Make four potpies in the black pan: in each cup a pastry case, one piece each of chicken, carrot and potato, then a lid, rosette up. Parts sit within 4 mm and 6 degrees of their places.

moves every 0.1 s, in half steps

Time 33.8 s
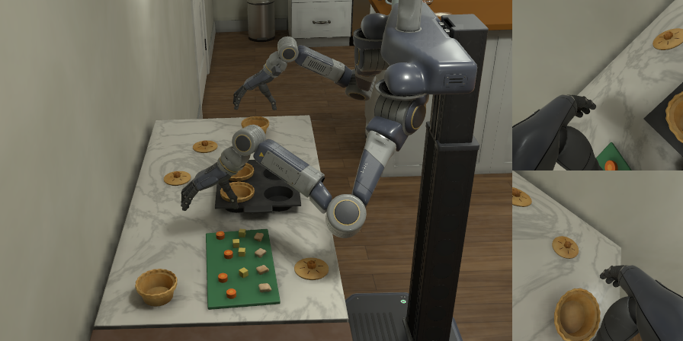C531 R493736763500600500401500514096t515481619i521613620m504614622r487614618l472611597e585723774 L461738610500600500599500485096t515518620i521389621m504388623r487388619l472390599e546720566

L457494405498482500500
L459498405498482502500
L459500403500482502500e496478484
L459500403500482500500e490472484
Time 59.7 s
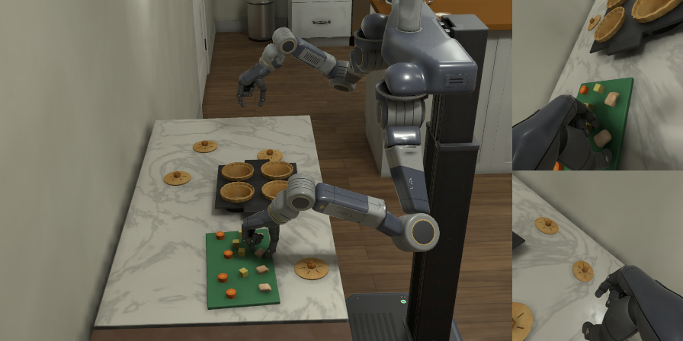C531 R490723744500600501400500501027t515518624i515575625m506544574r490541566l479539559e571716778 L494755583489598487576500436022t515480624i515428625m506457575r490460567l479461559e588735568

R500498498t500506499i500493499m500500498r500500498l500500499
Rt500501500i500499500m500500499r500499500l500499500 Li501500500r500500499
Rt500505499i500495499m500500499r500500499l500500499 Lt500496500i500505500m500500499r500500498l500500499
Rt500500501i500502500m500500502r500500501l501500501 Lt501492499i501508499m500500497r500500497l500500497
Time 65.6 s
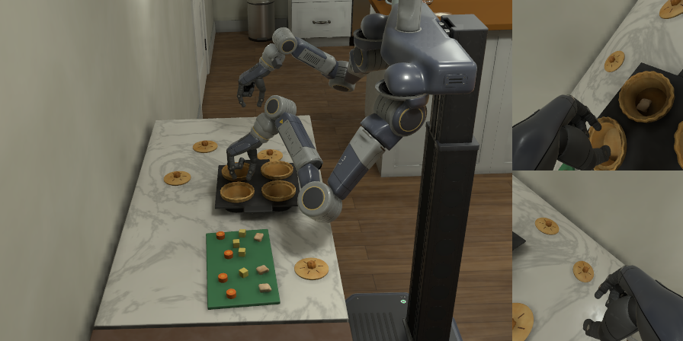C531 R490723744500600500400500501021t515521625i516572625m506543574r490540566l479539560e571716778 L482740649496599483597500478013t515474625i515433626m507458572r490459564l479461558e535726587

L521494396500528500500r500501501e581520421
L520498394500530498500m500499501r500501501e587518429
L520500394500532498500m500499501e591516441
L518502392498530500500m500499501e589512451
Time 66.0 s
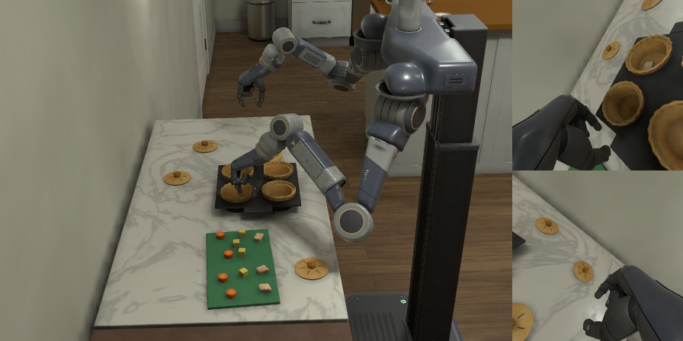C531 R490723744500600500400500501021t515521625i516572625m506543574r490540566l479539560e571716778 L487739627493599485590500456014t515474625i515433626m507457573r490460566l479461559e555731572

L518504392498530500500e585506459
L518506394500532500500
L518506394500532500500
L518508394500530500500
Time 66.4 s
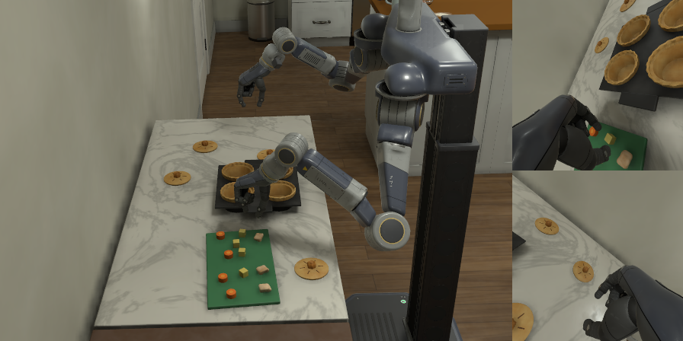C531 R490723744500600500400500501021t515521625i516572625m506543574r490540566l479539560e571716778 L490740603489599487577501436014t515474625i515433626m507457574r490460566l479461559e573732564

L518510394498528500500
L519512396498528500500
L517516400500528498500e524478474
L515520408500524498500e518476476
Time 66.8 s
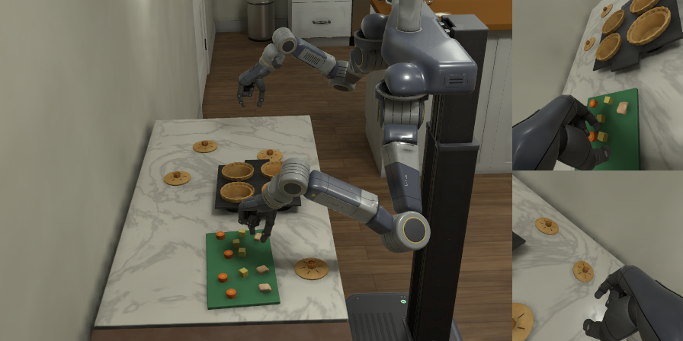C531 R490723744500600500400500501021t515521625i516572625m506543574r490540566l479539560e571716778 L494743580487599490561500421014t515474625i515433626m507457574r490460566l479461559e581729560

L511520420498520500500e510482482
L509520438498516500500e504488488
L505522458500510500500e502494494
L504520476500506500500
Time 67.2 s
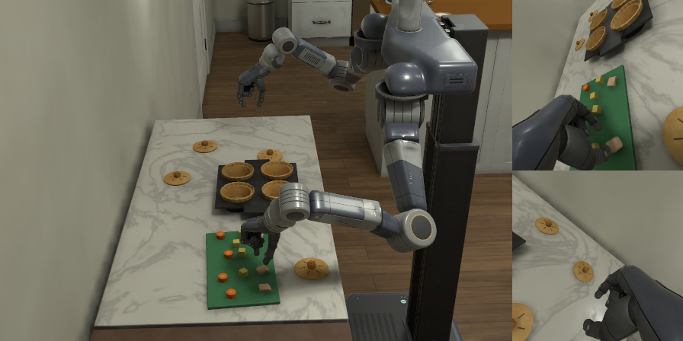C531 R490723744500600500400500501021t515521625i516572625m506543574r490540566l479539560e571716778 L495748566485599492551500414014t515474625i515433626m507457574r490460566l479461559e583726557

L502512490
L502502498
hold
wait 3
L502500502
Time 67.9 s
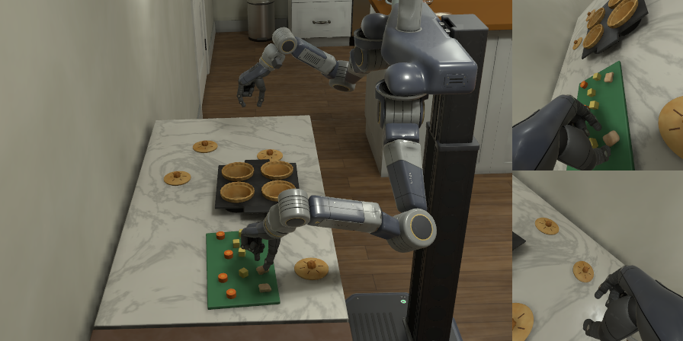C531 R490723744500600500400500501021t515521625i516572625m506543574r490540566l479539560e571716778 L495750565485599492550500414014t515474625i515433626m507457574r490460566l479461559e583726557

L502500504
hold
hold
hold
L502510500t500506500i500494500
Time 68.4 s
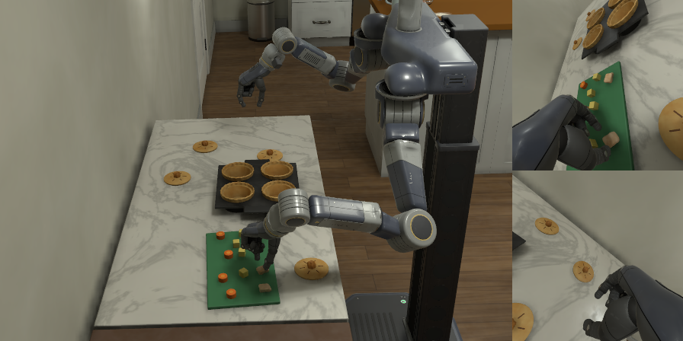C531 R490723744500600500400500501021t515521625i516572625m506543574r490540566l479539560e571716778 L495750565485599492550500414014t515474625i515433626m507457574r490460566l479461559e583726557

L504522498
L502526498
L500522500
L502512500
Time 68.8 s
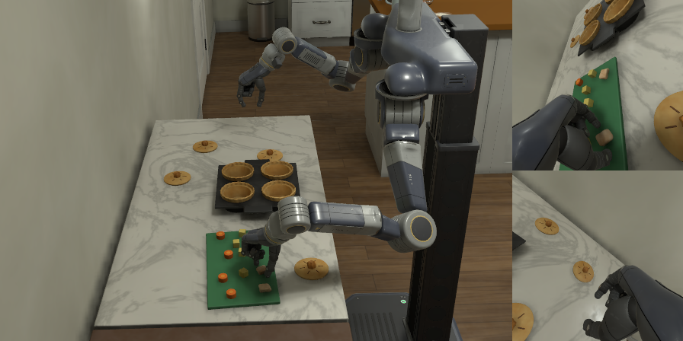C531 R490723744500600500400500501021t515521625i516572625m506543574r490540566l479539560e571716778 L495755565485599492550500414023t515479625i515427626m507457574r490460566l479461559e584728559

hold
hold
hold
Lt500490500i500509500
Lt500486500i500512500
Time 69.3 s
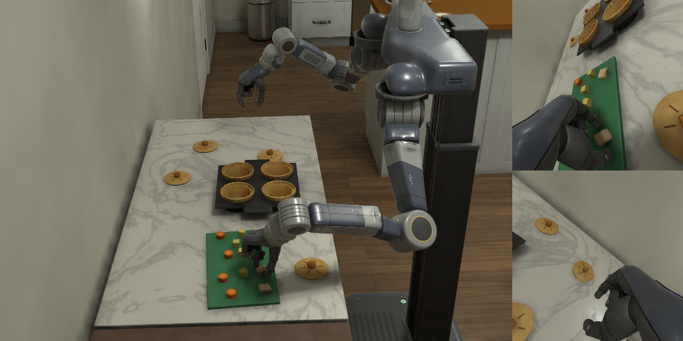C531 R490723744500600500400500501021t515521625i516572625m506543574r490540566l479539560e571716778 L495755565485599492550500414017t515476625i515430626m507457574r490460566l479461559e584728559

Lt500486500i500513500
Lt500496499i500504499
Lt501494497i501507497m500500498r500500498l500499499
Lt501493497i501508497m500500497r500500497l501500497
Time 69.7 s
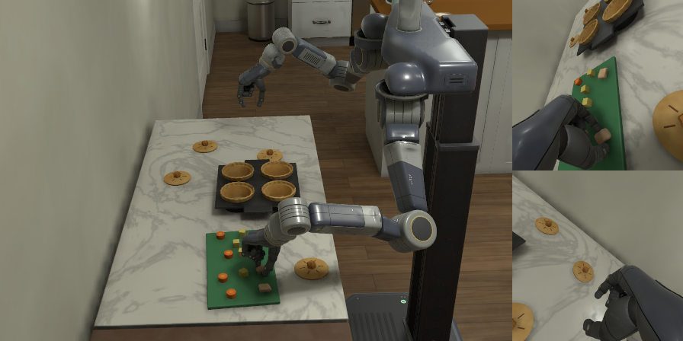C531 R490723744500600500400500501021t515521625i516572625m506543574r490540566l479539560e571716778 L495755565485599492550500414008t515469624i515436625m507456573r490460565l479461558e584728559

L502492502t501492498i501509498m500500497
L506478508498498500500m500500497r500500497l501499497
L508466528498492502500m500500497r500500497l500500498
L511462554500486502500m500500497l500500498
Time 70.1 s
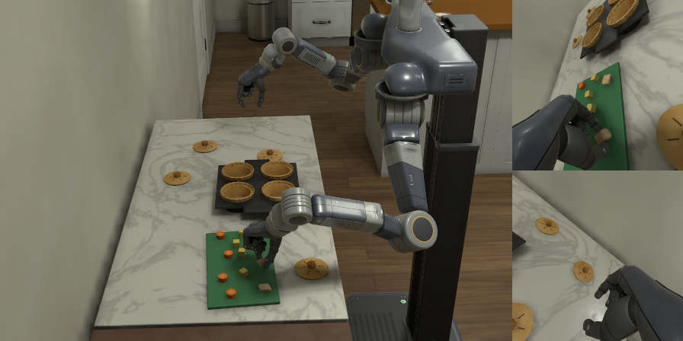C531 R490723743500600500400500501021t515521625i516572625m506543574r490540566l479539560e571716778 L496750569485598490554500416007t515469624i515437625m507456569r490460561l479461555e584728560

L513462578500482500500m500500497r500500497l500499498e508514516
L513468594500478500500e504518520
L513474600502474500500m500500497r500499498e498524526
L513476602502472500500m500499498l500499499
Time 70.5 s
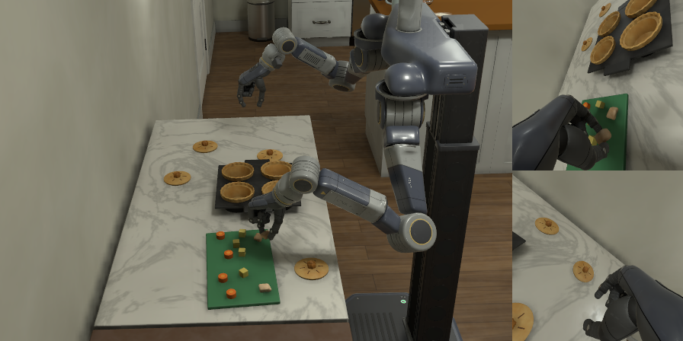C531 R490723744500600500400500501021t515521625i516572625m506543574r490540566l479539560e571716778 L499744589487598488568500427007t515469624i515437625m507456566r490459559l479459553e585733565

L513480604500472500500
L511484604500472500500r499499499
L511486604502470500500
L511488604502468500500
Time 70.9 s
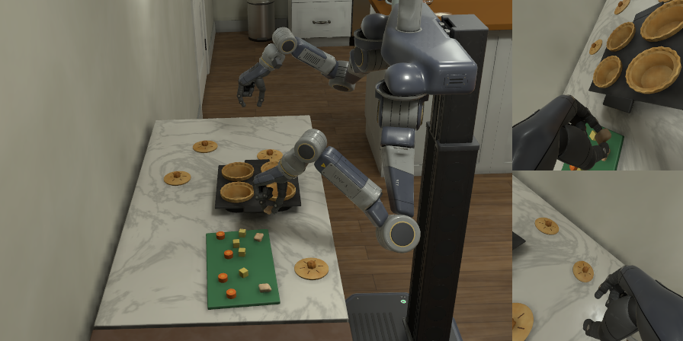C531 R490723744500600500400500501021t515521625i516572625m506543574r490540566l479539560e571716778 L502740613490598486583500443008t515469624i515437626m507455565r490458558l478459552e579737571

L511490604500468500500
L511492602500470500500
L511494602502470500500e403490537
L511496604502468500500e395484552
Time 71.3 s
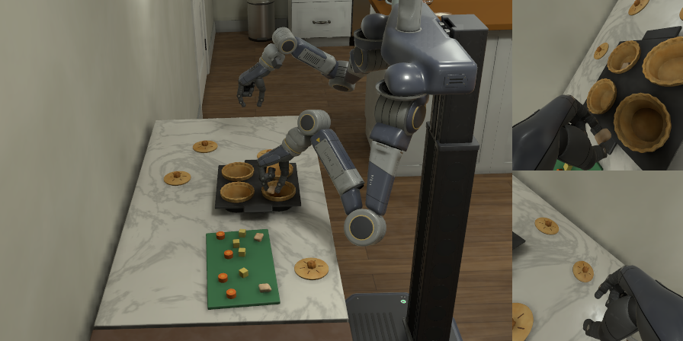C531 R490723744500600500400500501021t515521625i516572625m506543574r490540566l479539560e571716778 L504739636494598484593500464008t515469624i515437626m507455565r490458558l478459552e560737578

L511500604500470500500
L512502606500472502500
L511504598500476502500
L511506582502482500500e417452555
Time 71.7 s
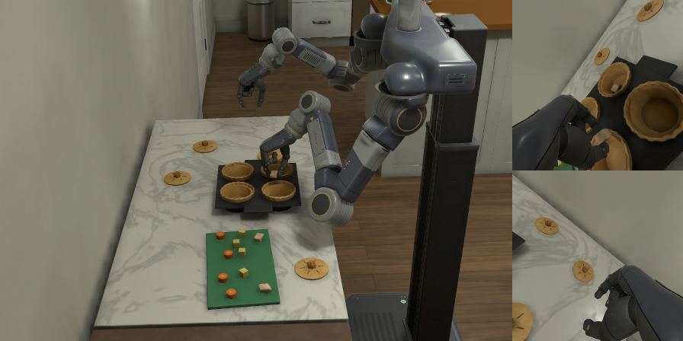C531 R490724744500600500400500501021t515521625i516572625m506543574r490540566l479539560e571716778 L506740658497598482599500484008t515469624i515437626m507455565r490458558l478459552e541734596

R502498498 L511508570502484500500e392406524
L509514560502484500500e408406531
L509524560502484500500e449444553
L509532552502486498500e483484552
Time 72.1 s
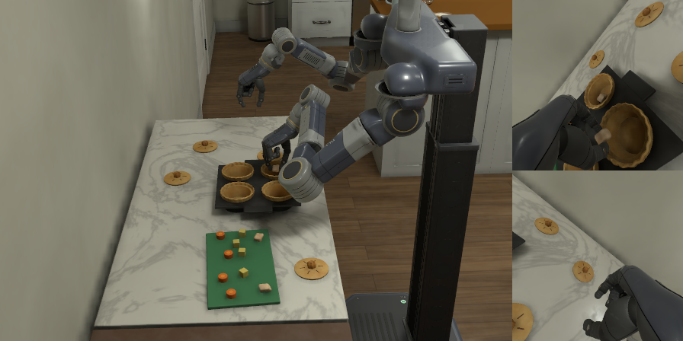C531 R489724744500600500400500501021t515521625i516572625m506543574r490540566l479539560e571716778 L507744672499598482600501496008t515469624i515437626m507455565r490458558l478459552e523717605

L506540528500490500500e502506526
L504542508500494500500
L502536496
L502524492502500500500
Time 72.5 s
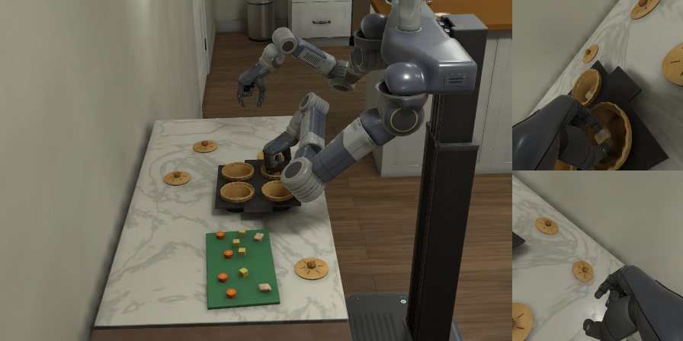C531 R489723744500600500400500501021t515521625i516572625m506543574r490540566l479539560e571716778 L508753674500598482600500500008t515469624i515437626m507455565r490458558l478459552e524719608

L502510494
hold
L502500500
hold
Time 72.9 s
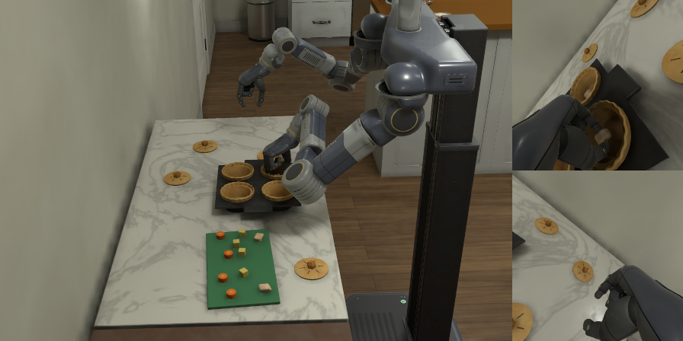C531 R489724744500600500400500501021t515521625i516572625m506543574r490540566l479539560e571716778 L508753674500598482600500500008t515469624i515437626m507455565r490458558l478459552e525720607

Lt500496499i500504499
L502500498t500499500i500501500
Lt500501500i500499500
L502500498t500503500i500497500
L502492500t500504500i500497500
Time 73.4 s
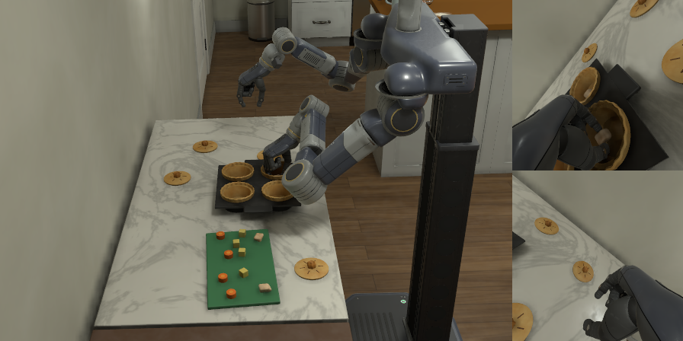C531 R489723744500600500400500501021t515521625i516572625m506543574r490540566l479539560e571716778 L508754674500598482600500500010t515470624i515435626m507455565r490458558l478459552e525720607

L502474502i500497500m500500501r500500501l500500501
L502460500500498500500m500500502r500501504e482476512
L500452494500494500500m500503505l501503503e460442505
L498452474500490500500m500502505r500500504l501502504e448410485
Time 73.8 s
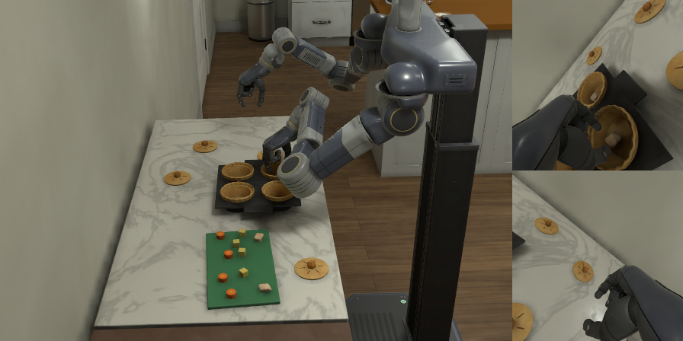C531 R489723744500600500400500501021t515521625i516572625m506543574r490540566l479539560e571716778 L508746674500598482600500502014t515473624i515432626m507456567r490459561l478460554e520714609

L493458440500482500500m499500503r500499503l500501502e455404457
L491468410500474500500m499500502r500500502l500500502e473416432
L490478394500470500500m500500502r500500502l500500502e491432416
L490484390500468498500m500500502e505442410
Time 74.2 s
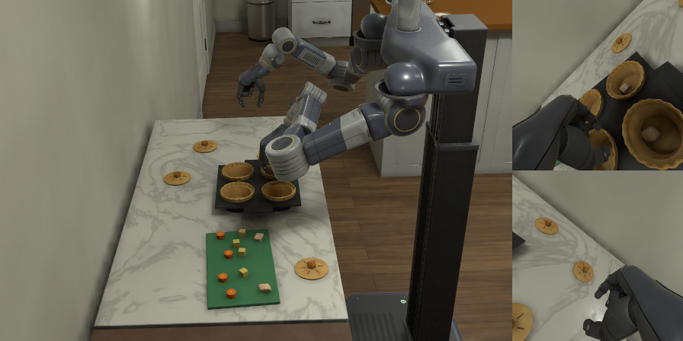C531 R489724744500600500400500501021t515521625i516572625m506543574r490540566l479539560e571716778 L506739656503599483598501520014t515474624i515432626m506458571r490459564l478461557e514695595

L490490390500466498500m500500502r500500502l500500502e517452412
L488494392500464500500m500500502r500501501e523442414
L488496392498462500500m500499502r500501501e527428416
L490498392498462500500e533416424
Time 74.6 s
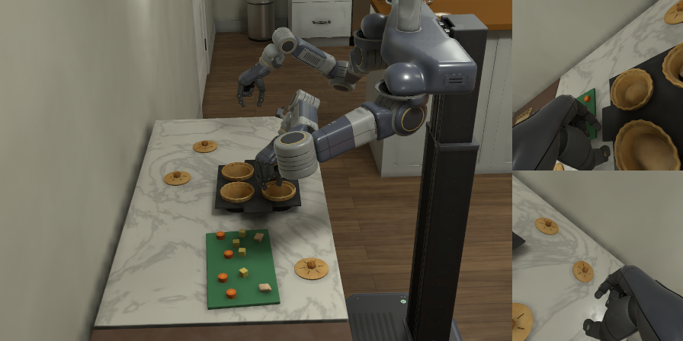C531 R489723744500600500400500501021t515521625i516572625m506543574r490540566l479539560e571716778 L503737632508599485589500546014t515474624i515432626m506457573r490460566l478461559e519682575

L490500394500462500500e541416431
L491500396500464500500e545416443
L491502396500464500500e549432451
L491504396500462500500e553464449
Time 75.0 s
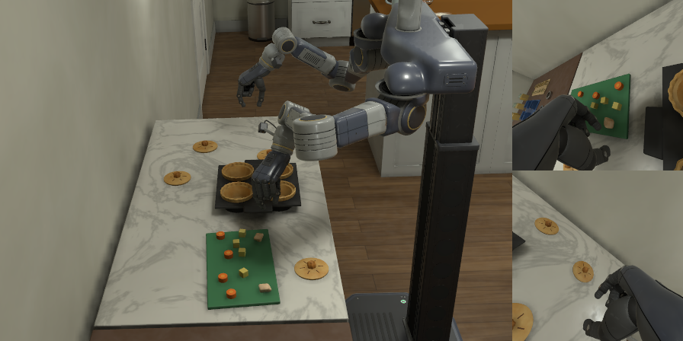C531 R489723744500600500400500501021t515521625i516572625m506543574r490540566l479539560e571716778 L501738609512599488572500569014t515474624i515432626m506457574r490460566l478461559e529664561

L491506396500462500500e555490449
L490506394500462500500e557498451
L490508392498464500500e553500459
L492510390498464500500e550498467
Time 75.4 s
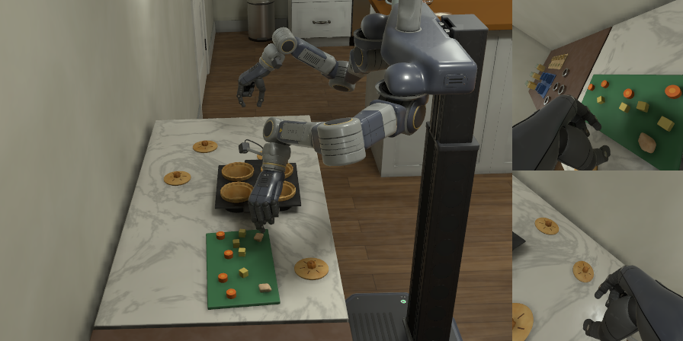C531 R489723744500600500400500501021t515521625i516572625m506543574r490540566l479539560e571716778 L499740586515598492549500587014t515474624i515432626m506457574r490460566l478461559e542663550

L492514390500464500500e548504469
L492516394500466500500e540512475
L493518396498468500500e532510482
L495520406498474502500e524510488
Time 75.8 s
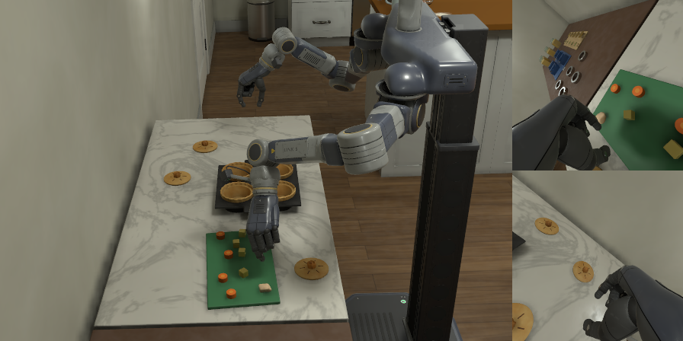C531 R490723744500600500400500501021t515521625i516572625m506543574r490540566l479539560e571716778 L497744562518598496525500597014t515474624i515432626m506457574r490460566l478461559e551664545

L497520422500478502500e522516488
L499522442500484500500e512530492
L501522462498490500500
L502516480498494502500
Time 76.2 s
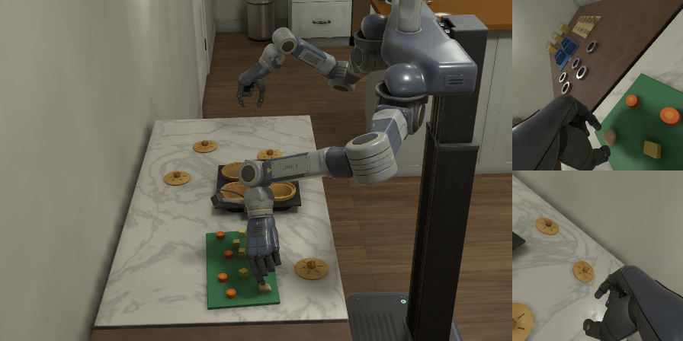C531 R489723743500600500400500501021t515521625i516572625m506543574r490540566l479539560e571716778 L496749548518598498512500599014t515474624i515432626m506457574r490460566l478461559e555669543

hold
L504502500
L502500502500500500500
hold
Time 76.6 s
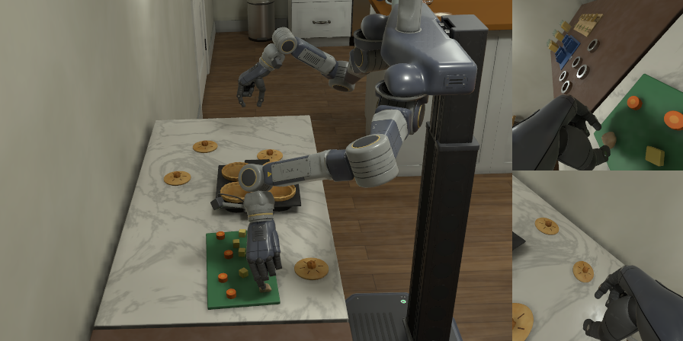C531 R489723744500600500400500501021t515521625i516572625m506543574r490540566l479539560e571716778 L496750547517599498510500599014t515474624i515432626m506457574r490460566l478461559e555670542

hold
L502510500t501506500i500495500
L500522500
L500526500
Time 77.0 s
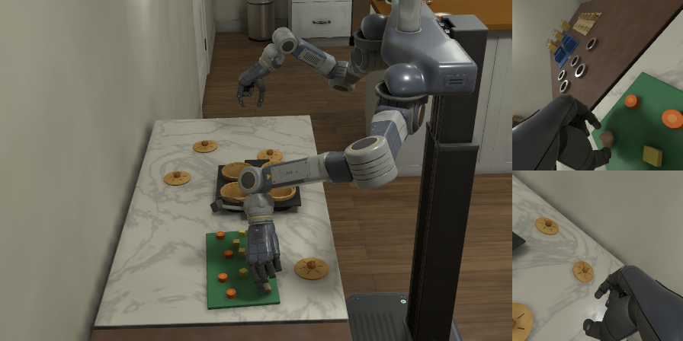C531 R489723744500600500400500501021t515521625i516572625m506543574r490540566l479539560e571716778 L496752547517598498510500599020t515478624i515428626m506456574r490460566l478461559e555672543

L502520500
L504512502
hold
hold
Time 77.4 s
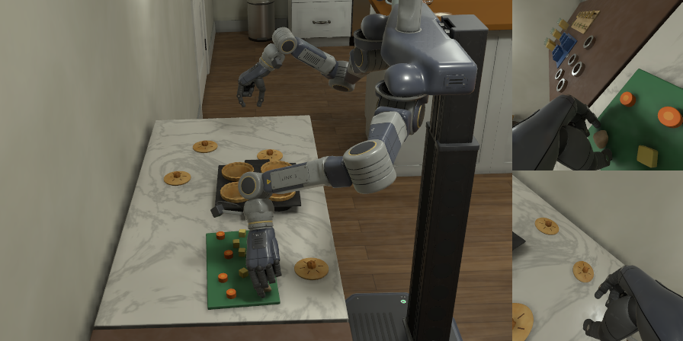C531 R489723744500600500400500501021t515521625i516572625m506543574r490540566l479539560e571716778 L496755547517599498511500599023t515479624i515427626m506456574r490460566l478461559e554673543

Lt500491500i500510500
Lt499487500i500513500
L504500500t500488500i501514500
Lt500496500i501509499
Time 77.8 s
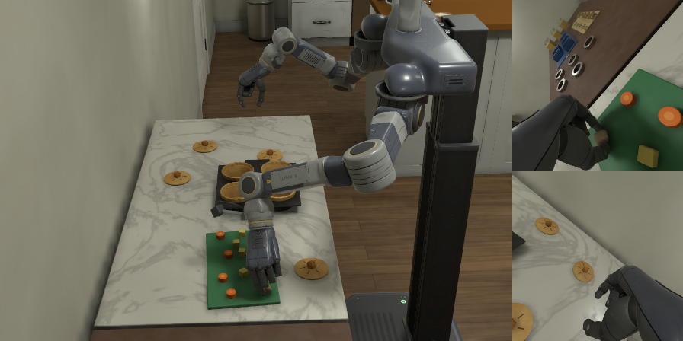C531 R489723744500600500400500501021t515521625i516572625m506543574r490540566l479539560e571716778 L496755547517599498511500599009t515470625i515436627m506456574r490460566l478461559e554673543

Lt500499499i501505498l501500500
Lt500495498i501509497m500500498r500500498l501500499
L500492504500502500500t501492497m500500497r500500497l501500497
L496476508500504500500t501491498m500500497
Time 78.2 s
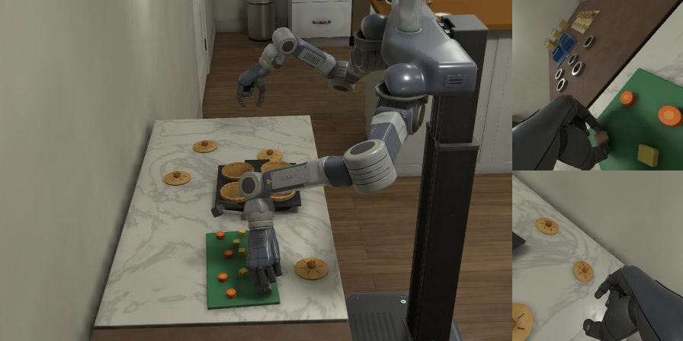C531 R489723744500600500400500501021t515521625i516572625m506543574r490540566l479539560e571716778 L496755548517598498511500599008t515471624i515439625m506456573r490460564l479461558e554673543

L490462528500512500500t501494499i501505499m500500497r500500497l501500497e492474504
L487458558500524500500t501495499i501504499m500500497r500500497l500499498e480472510
L485460580500530500500m500500497r500499498e470476516
L485468590500534500500e464482521
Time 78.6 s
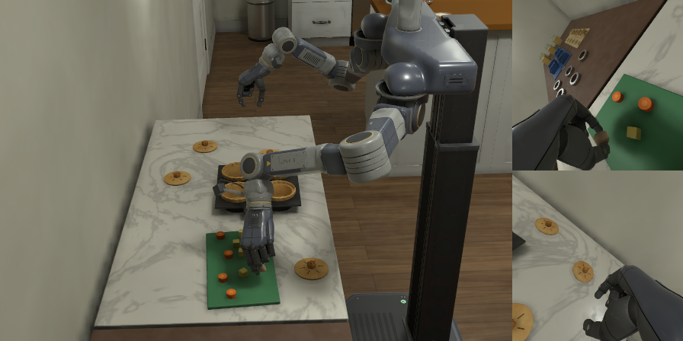C531 R489723744500600501400500501021t515521625i516572625m506543574r490540566l479539560e571716778 L493746559517598495526500596008t515471624i516438626m507456569r490460561l479460555e551668544

L483474592500538500500e464488521
L485478588500538500500e464494521
L487484586502538500500e466492520
L487486584502538500500e466492522
